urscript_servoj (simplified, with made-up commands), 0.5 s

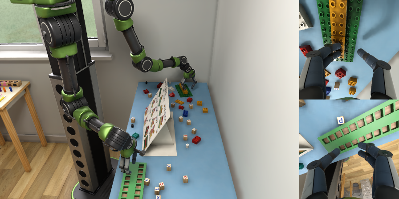R joints 23 -12 110 39 -111 77, 358 -268 857, 0 0 -100, 0 -100 0, 43, tips 0 -31 145, 12 30 147, -12 30 147. L joints 62 14 68 25 -49 139, 357 666 784, -1 0 -100, 85 53 0, 39, tips 0 29 145, 12 -27 146, -12 -28 145. Torso joints 703. Base. Camera 783 -926 1693, -37 77 -53, 91 41 -3
right: servoj([0.4013, -0.2168, 1.9251, 0.6882, -1.9322, 1.3419])
right: rq_move(167)
right: set_thumb([0.000, -0.031, 0.145])
right: set_index([0.012, 0.030, 0.147])
right: set_middle([-0.012, 0.030, 0.147])
left: servoj([1.0786, 0.2474, 1.1879, 0.4290, -0.8547, 2.4344])
left: rq_move(175)
left: set_thumb([0.000, 0.029, 0.145])
left: set_index([0.012, -0.027, 0.146])
left: set_middle([-0.012, -0.028, 0.145])
set_torso([0.703])
set_base([0.000, 0.000, 0.0000])

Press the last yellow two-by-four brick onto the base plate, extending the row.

right: servoj([0.3953, -0.2158, 1.9285, 0.6883, -1.9322, 1.3498])
right: rq_move(165)
right: set_thumb([0.000, -0.031, 0.146])
left: servoj([1.0791, 0.2501, 1.1592, 0.4424, -0.8327, 2.4174])
left: rq_move(171)
left: set_index([0.012, -0.030, 0.147])
left: set_middle([-0.012, -0.029, 0.147])
set_torso([0.702])
set_base([0.000, 0.000, -0.0001])
